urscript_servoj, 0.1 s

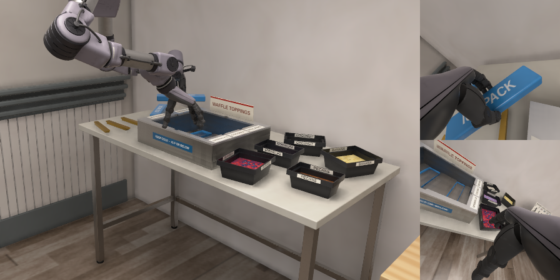R joints -38 54 127 -153 42 -157, 270 -281 1014, 0 0 -100, 97 25 0, 96, tips 15 -12 123, 26 105 124, 5 106 125, -16 106 122, -40 102 103. L joints -8 9 95 -28 -77 86, 384 424 950, 8 -1 -100, -20 -98 -1, 46, tips 16 -18 124, 23 -80 125, 5 -79 125, -14 -78 122, -34 -77 110. Torso joints 670. Base. Camera 48 -1679 1427, 21 93 -31, 98 -21 4
servoj([-0.6675, 0.9415, 2.2121, -2.6751, 0.7392, -2.7461]) # right
rq_move(0) # right
set_thumb([0.015, -0.012, 0.123]) # right
set_index([0.026, 0.105, 0.124]) # right
set_middle([0.005, 0.106, 0.125]) # right
set_ring([-0.016, 0.106, 0.122]) # right
set_little([-0.040, 0.102, 0.103]) # right
servoj([-0.1391, 0.1568, 1.6568, -0.4859, -1.3493, 1.5048]) # left
rq_move(132) # left
set_thumb([0.016, -0.018, 0.124]) # left
set_index([0.023, -0.080, 0.125]) # left
set_middle([0.005, -0.079, 0.125]) # left
set_ring([-0.014, -0.078, 0.122]) # left
set_little([-0.034, -0.077, 0.110]) # left
set_torso([0.670])
set_base([0.000, 0.000, 0.0000])

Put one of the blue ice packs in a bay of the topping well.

servoj([-0.6672, 0.9390, 2.2118, -2.6757, 0.7391, -2.7480]) # right
servoj([-0.1916, 0.1470, 1.7467, -0.4593, -1.2844, 1.3574]) # left
rq_move(172) # left
set_thumb([0.018, -0.051, 0.114]) # left
set_index([0.023, -0.063, 0.122]) # left
set_middle([0.005, -0.067, 0.122]) # left
set_ring([-0.014, -0.072, 0.121]) # left
set_little([-0.034, -0.076, 0.110]) # left
set_base([0.000, 0.000, 0.0001])
